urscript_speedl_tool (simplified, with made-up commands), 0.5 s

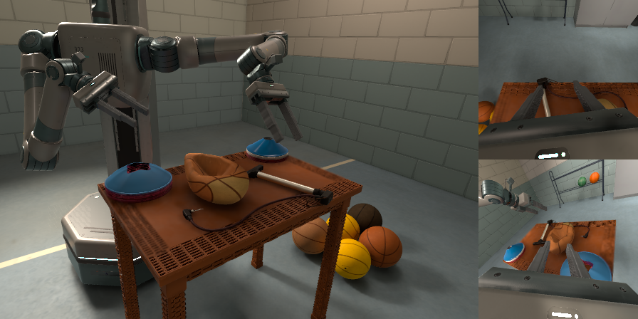R -281 195 808, 88 42 -23, -43 48 -76, 42. L 146 223 765, 41 72 -56, -72 -12 -68, 79. Camera 1021, 1 36 93, 100 -4 0

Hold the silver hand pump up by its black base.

right: speedl(in_tool([-0.073, -0.137, 0.171, 0.17, -0.28, 0.40]), a=5)
right: rq_move(172)
left: speedl(in_tool([-0.015, -0.082, 0.138, 0.21, 0.08, 0.02]), a=5)
left: rq_move(98)
